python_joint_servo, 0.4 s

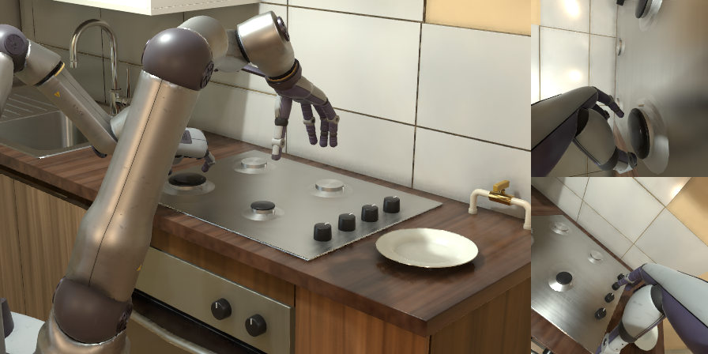R joints -24 14 98 -43 46 42, 538 -185 197, 0 0 -100, 100 0 0, 106, tips 16 -12 136, 28 115 137, 5 116 138, -18 116 134. L joints -4 31 116 -147 37 84, 645 218 48, 47 57 -67, -82 56 -11, 37, tips 16 -7 137, 26 -90 138, 5 -32 79, -11 -28 71. Camera -714 -1162 654, 73 61 -31, 65 -76 0
right.servo_j([-0.416, 0.249, 1.716, -0.756, 0.803, 0.735])
right.gripper.move(0.106)
right.move_thumb(0.016, -0.012, 0.136)
right.move_index(0.028, 0.115, 0.137)
right.move_middle(0.005, 0.116, 0.138)
right.move_ring(-0.018, 0.116, 0.134)
left.servo_j([-0.065, 0.548, 2.031, -2.568, 0.647, 1.459])
left.gripper.move(0.037)
left.move_thumb(0.016, -0.007, 0.137)
left.move_index(0.026, -0.090, 0.138)
left.move_middle(0.005, -0.032, 0.079)
left.move_ring(-0.011, -0.028, 0.071)

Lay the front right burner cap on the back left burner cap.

left.servo_j([-0.079, 0.526, 2.023, -2.523, 0.626, 1.419])
left.gripper.move(0.041)
left.move_thumb(0.016, -0.006, 0.137)
left.move_index(0.027, -0.094, 0.138)
left.move_middle(0.005, -0.036, 0.097)
left.move_ring(-0.011, -0.030, 0.087)
